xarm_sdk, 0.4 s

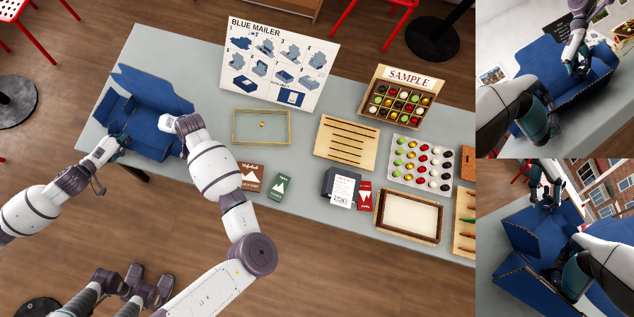R 756 -76 841, 33 -6 -94, 9 100 -3, 0, tips 25 46 133, 29 65 135, 9 56 78. L 634 102 828, 54 -13 -83, -81 18 -56, 0, tips 25 -46 132, 28 -68 136, 9 -54 81. Base. Camera 377 -411 1936, 29 6 -96, 29 -96 2
right.set_servo_cartesian([756.3, -75.7, 840.8, -178.0, 19.8, 175.3])
right.set_gripper_position(0)
right.move_thumb(24.7, 46.5, 132.6)
right.move_index(28.5, 64.9, 134.9)
right.move_middle(8.9, 55.7, 78.1)
left.set_servo_cartesian([634.2, 102.1, 827.7, -146.1, -0.4, -103.1])
left.set_gripper_position(0)
left.move_thumb(25.1, -45.7, 132.4)
left.move_index(28.3, -67.7, 135.8)
left.move_middle(9.1, -53.8, 81.2)
base.move(0.0, 0.0, 0.0)

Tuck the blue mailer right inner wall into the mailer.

right.set_servo_cartesian([763.8, -76.0, 836.7, -177.4, 19.4, 181.5])
right.move_thumb(24.7, 57.8, 128.2)
right.move_index(31.0, 49.4, 124.0)
right.move_middle(8.9, 55.8, 78.0)
left.set_servo_cartesian([622.0, 87.0, 824.6, -146.6, 0.2, -96.6])
left.move_thumb(26.2, -59.1, 125.8)
left.move_index(30.4, -52.5, 126.7)
left.move_middle(8.5, -54.9, 79.6)
